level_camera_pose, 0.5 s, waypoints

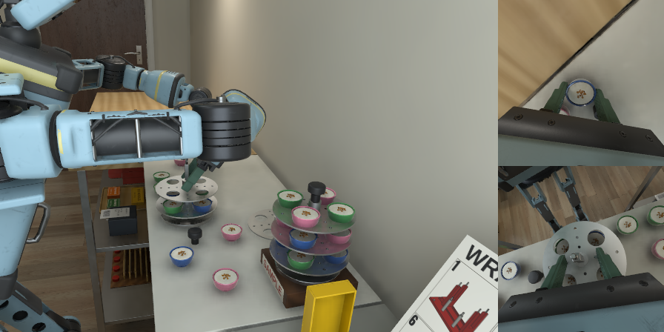R -141 408 895, -57 82 -8, -16 -1 99, 55. L -150 482 1277, 1 100 -1, 79 -1 -62, 50. Camera 507, 2 37 93, 100 -5 0
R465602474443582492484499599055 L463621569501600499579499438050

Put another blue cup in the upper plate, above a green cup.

R469596474443582492484499599063 L463617569500600499578499437040
